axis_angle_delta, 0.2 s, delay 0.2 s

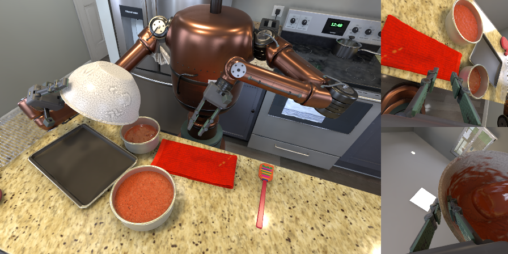R 621 -306 355, 5 83 55, -60 47 -65, 18. L 447 54 136, 43 -36 -83, 2 -91 41, 37. Camera 1029 175 712, -70 -18 -70, -28 96 4

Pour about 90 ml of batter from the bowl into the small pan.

right position: 1.2 -1.0 -1.9; rotation: 0.64 0.77 0.01 6.8; gripper: 0.0
left position: 0.0 0.0 0.0
